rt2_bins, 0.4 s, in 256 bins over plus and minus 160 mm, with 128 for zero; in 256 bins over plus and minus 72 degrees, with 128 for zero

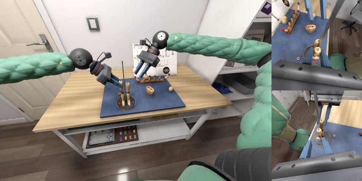R 577 -176 218, -26 66 -71, 93 38 1, 34. L 570 -65 179, -10 -70 -70, -99 14 -1, 24. Camera 143 -27 485, 73 -22 -65, -29 -96 0

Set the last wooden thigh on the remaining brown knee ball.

0 128 128 128 128 128 128 176 127 127 127 128 128 128 254
